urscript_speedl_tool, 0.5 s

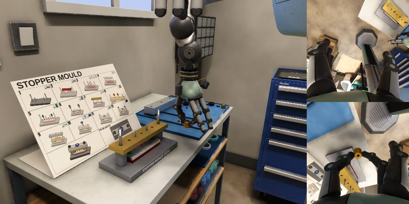R 120 312 752, 1 100 -2, 65 -2 -76, 17, tips 0 -18 145, 23 80 144, 0 17 146, -23 89 140. L 43 -27 396, 0 100 0, 15 0 99, 126, tips 0 76 145, 23 -74 147, 0 -74 147, -23 -74 147. Base. Camera 418, 0 31 95, 100 -1 0

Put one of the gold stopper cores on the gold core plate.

speedl(in_tool([-0.230, -0.048, -0.059, -0.04, 0.02, -0.29]), a=5) # right
rq_move(251) # right
set_thumb([0.000, 0.000, 0.000]) # right
set_index([0.000, 0.000, 0.000]) # right
set_middle([0.000, 0.000, 0.000]) # right
set_ring([0.000, 0.000, 0.000]) # right
speedl(in_tool([-0.001, 0.000, 0.000, 0.00, 0.00, 0.00]), a=5) # left
rq_move(0) # left
set_thumb([0.000, 0.000, 0.000]) # left
set_index([0.000, 0.000, 0.000]) # left
set_middle([0.000, 0.000, 0.000]) # left
set_ring([0.000, 0.000, 0.000]) # left
set_base([0.000, 0.000, 0.000])
